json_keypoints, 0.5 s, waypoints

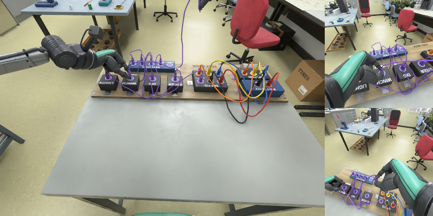R 619 -107 292, 4 54 -84, 100 -6 1, 2, tips 14 35 125, 16 59 126, 7 45 65, -10 42 58, -22 41 53. L 603 130 70, 5 -57 -82, -100 -4 -3, 2, tips 16 -35 124, 17 -58 126, 7 -45 63, -10 -43 56, -22 -42 51. Base. Head 0 40. Camera 160 0 401, 64 0 -77, 0 -100 0
{"right": {"points": [615.0, -171.5, 392.9, 608.2, -106.4, 291.8, 630.3, -107.6, 291.9], "thumb": [13.7, 34.7, 124.9], "index": [15.7, 58.8, 126.5], "middle": [6.9, 44.8, 65.2], "ring": [-9.9, 42.2, 58.1], "little": [-21.7, 41.1, 52.7]}, "left": {"points": [597.6, 198.5, 168.2, 592.3, 129.7, 69.4, 614.0, 130.5, 70.1], "thumb": [15.8, -34.5, 124.2], "index": [17.3, -57.8, 126.0], "middle": [6.9, -44.7, 63.0], "ring": [-9.7, -43.0, 55.9], "little": [-21.6, -41.7, 50.8]}, "base": [0.0, 0.0, 0.000], "head": [0.000, 0.697]}

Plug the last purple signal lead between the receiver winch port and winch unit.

{"right": {"points": [616.4, -171.6, 392.2, 610.5, -106.5, 291.1, 630.5, -107.6, 291.2], "thumb": [15.8, 44.2, 122.3], "index": [16.7, 48.7, 123.4], "middle": [6.8, 44.8, 64.6], "ring": [-9.9, 42.2, 58.0], "little": [-21.2, 41.0, 52.5]}, "left": {"points": [597.3, 196.8, 163.8, 592.9, 128.6, 64.7, 612.9, 129.6, 65.1], "thumb": [16.4, -49.2, 119.2], "index": [18.4, -41.9, 119.7], "middle": [6.8, -44.7, 63.5], "ring": [-9.8, -43.2, 55.7], "little": [-20.9, -41.9, 51.5]}, "head": [0.003, 0.695]}
